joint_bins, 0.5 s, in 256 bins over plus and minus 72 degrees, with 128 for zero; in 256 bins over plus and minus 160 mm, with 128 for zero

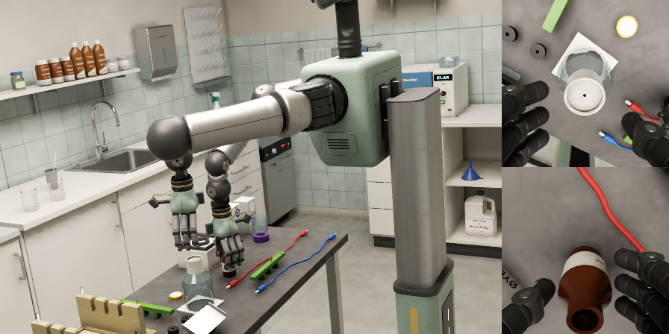R joints 86 -9 -125 73 -56 5 25, 481 75 54, 0 0 -100, -87 49 0, 50, tips 0 -35 145, 23 32 146, 0 32 146, -23 32 146. L joints 86 59 -94 118 -85 -5 -94, 447 289 208, 0 0 -100, 46 -89 1, 61, tips 0 40 145, 23 -38 146, 0 -38 146, -23 -38 146. Torso joints 927. Base. Camera -561 1554 792, 51 -82 -24, -86 -50 -11

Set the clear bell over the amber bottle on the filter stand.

128 128 128 128 128 128 128 68 128 133 128 128 122 128 128 122 128 128 122 128 128 128 128 128 128 128 128 123 128 128 128 128 128 128 128 128 128 128 128 128 128 128 128 128
